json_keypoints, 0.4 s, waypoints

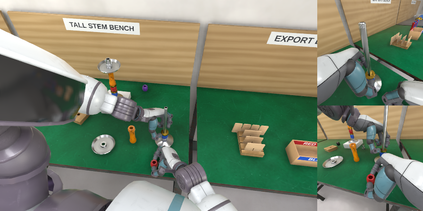R 464 -30 13, -14 56 -82, 96 27 1, 14, tips 25 33 133, 26 81 135, 9 53 86. L 606 -22 68, -9 -43 -90, -97 24 -2, 28, tips 24 -24 134, 24 -92 135, 9 -54 93. Base. Camera 56 -215 865, 64 26 -73, 39 -92 1
{"right": {"points": [481.2, -97.3, 110.7, 447.8, -34.7, 12.5, 480.2, -25.7, 12.9], "thumb": [24.7, 33.2, 133.2], "index": [26.3, 80.9, 135.4], "middle": [8.8, 53.5, 85.6]}, "left": {"points": [617.1, 29.8, 176.3, 583.0, -16.1, 68.0, 630.0, -27.6, 68.9], "thumb": [24.2, -24.2, 133.7], "index": [24.4, -91.8, 135.4], "middle": [8.9, -54.2, 92.5]}, "base": [0.0, 0.0, 0.000]}

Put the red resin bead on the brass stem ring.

{"right": {"points": [481.2, -97.3, 110.7, 454.3, -32.8, 12.6, 473.6, -27.5, 12.9], "thumb": [24.7, 37.0, 131.6], "index": [27.1, 75.0, 133.5], "middle": [8.8, 53.6, 80.2]}, "left": {"points": [626.7, 57.9, 189.8, 593.0, 11.8, 81.6, 640.1, 0.7, 82.4], "thumb": [24.3, -23.9, 133.5], "index": [24.4, -91.9, 135.3], "middle": [8.9, -54.3, 92.7]}, "base": [0.0, -0.2, 0.000]}
